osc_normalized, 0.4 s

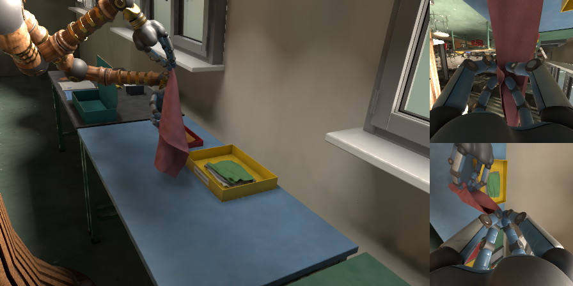R 624 -35 527, 60 0 -80, 57 -70 43, 1, tips 0 -9 182, 10 4 181, -2 12 184, -11 -1 184. L 617 6 285, -38 -85 -37, 75 -5 -66, 34, tips 0 27 179, 27 0 179, 0 -26 179, -26 0 178. Base. Camera 104 -1315 808, 46 79 -40, 88 -48 6

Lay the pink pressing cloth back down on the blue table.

[0.000, 0.000, 0.000, 0.000, 0.000, 0.000, 1.00, 0.000, 0.000, 0.000, 0.000, 0.000, 0.000, 0.000, 0.000, 0.000, 0.000, 0.000, 0.000, -0.036, 0.025, -0.008, 0.000, 0.000, 0.000, 0.78, 0.000, -0.037, -0.006, -0.041, 0.000, 0.000, 0.000, 0.041, 0.000, 0.027, 0.000, -0.001, 0.000, 0.000, 0.000]
